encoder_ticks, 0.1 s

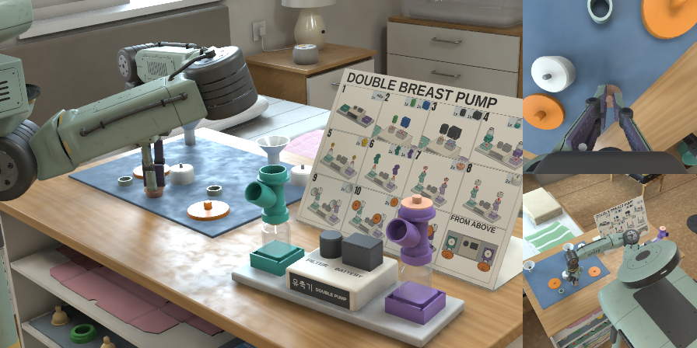R joints 47 106 -86 128 105 -84 133, 583 118 40, 0 0 -100, -79 -61 0, 10. Torso joints 619. Base. Camera -326 -1173 634, 64 68 -35, 71 -70 -5
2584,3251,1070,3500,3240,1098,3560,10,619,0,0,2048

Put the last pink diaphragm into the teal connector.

2612,3260,1106,3502,3268,1077,3542,0,619,0,0,2048
